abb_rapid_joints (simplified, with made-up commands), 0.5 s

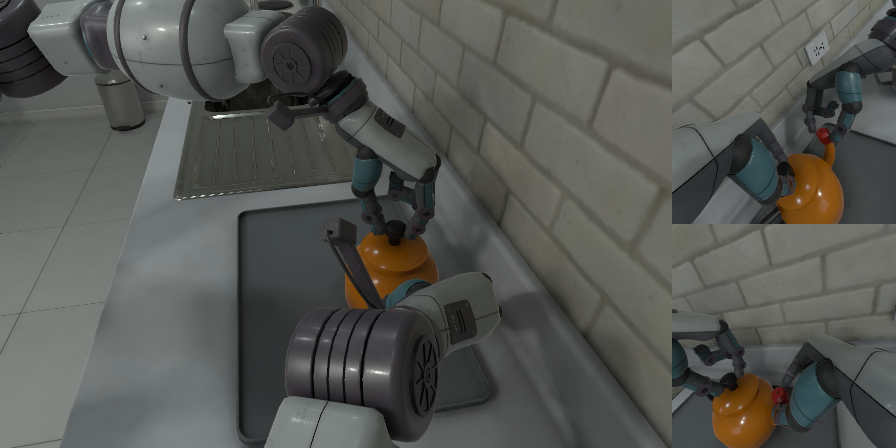R joints 123 32 -79 89 67 -48 83, 919 71 118, 6 70 -71, 100 -8 0, 19, tips 21 31 153, 23 86 154, 8 54 93. L joints -31 139 72 79 104 -52 7, 928 183 148, 3 -2 -100, -86 51 -4, 11, tips 23 -37 153, 23 -80 155, 9 -56 79. Torso joints 291. Camera 729 -252 520, 20 76 -62, 96 -26 -1
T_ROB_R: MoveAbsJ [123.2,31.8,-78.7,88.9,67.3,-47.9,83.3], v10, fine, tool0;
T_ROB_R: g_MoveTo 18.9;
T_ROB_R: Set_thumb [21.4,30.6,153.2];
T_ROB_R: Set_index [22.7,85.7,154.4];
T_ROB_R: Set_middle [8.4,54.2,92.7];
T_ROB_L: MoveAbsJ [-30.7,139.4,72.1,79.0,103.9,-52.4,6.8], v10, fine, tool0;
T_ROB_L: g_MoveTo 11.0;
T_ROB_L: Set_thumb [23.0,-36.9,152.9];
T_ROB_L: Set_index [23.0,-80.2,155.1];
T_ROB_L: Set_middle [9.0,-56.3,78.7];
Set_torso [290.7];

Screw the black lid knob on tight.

T_ROB_R: g_MoveTo 16.8;
T_ROB_R: Set_thumb [21.0,32.4,152.4];
T_ROB_R: Set_index [22.6,85.5,154.4];
T_ROB_R: Set_middle [8.4,54.6,92.4];
T_ROB_L: MoveAbsJ [-29.6,139.5,70.8,79.8,102.1,-52.1,11.0], v20, fine, tool0;
T_ROB_L: g_MoveTo 14.4;
T_ROB_L: Set_thumb [23.4,-34.1,153.0];
T_ROB_L: Set_index [22.8,-83.7,155.4];
T_ROB_L: Set_middle [9.0,-56.4,78.6];
